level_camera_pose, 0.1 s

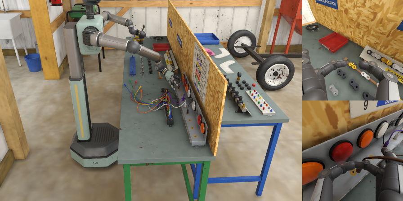R 243 965 1980, 75 46 -47, -52 -2 -85, 0, tips 0 -2 127, 23 78 145, 0 9 129, -23 78 145. L -16 830 2804, 70 47 54, 61 -1 -79, 25, tips 0 23 129, 23 -102 129, 0 -20 131, -23 -103 129. Base. Camera 1057, 0 49 87, 100 0 0
R561741745575546453448498415000t500500500i500500500m500500500r500500500 L496708951570547554561499421025t500500500i500500500m500500500r500500500 B500500500

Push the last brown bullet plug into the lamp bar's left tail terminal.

R561741745576546454448502415000t500519483m500469474
